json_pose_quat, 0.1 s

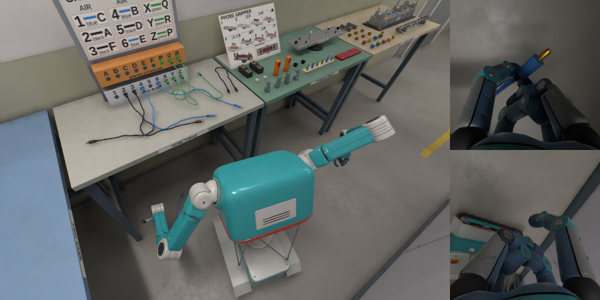R 164 -595 507, -29 -1 -96, -94 18 28, 0, tips 0 18 95, 15 0 123, 0 -16 67, -15 0 123. L 299 561 192, 13 18 -98, 57 79 22, 0, tips 0 -18 95, 16 0 125, 0 16 67, 3 0 114. Base. Camera -329 333 1597, 59 -21 -78, -32 -95 1
{"right": {"position": [0.164, -0.595, 0.507], "rotation": [0.114, 0.634, -0.760, -0.088], "gripper": 0.000, "thumb": [0.000, 0.018, 0.095], "index": [0.015, 0.000, 0.123], "middle": [0.000, -0.016, 0.067], "ring": [-0.015, 0.000, 0.123]}, "left": {"position": [0.299, 0.561, 0.192], "rotation": [0.035, 0.303, 0.946, 0.106], "gripper": 0.000, "thumb": [0.000, -0.018, 0.095], "index": [0.016, 0.000, 0.125], "middle": [0.000, 0.016, 0.067], "ring": [0.003, 0.000, 0.114]}, "base": [0.000, 0.000, 0.000]}

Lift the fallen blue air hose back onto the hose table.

{"right": {"thumb": [0.000, 0.023, 0.084], "middle": [0.000, -0.016, 0.075]}, "left": {"position": [0.271, 0.537, 0.206], "rotation": [0.037, 0.320, 0.941, 0.101], "thumb": [0.000, -0.024, 0.085], "index": [0.003, 0.000, 0.118], "middle": [0.000, 0.017, 0.076], "ring": [0.007, 0.000, 0.112]}, "base": [0.000, 0.000, 0.001]}
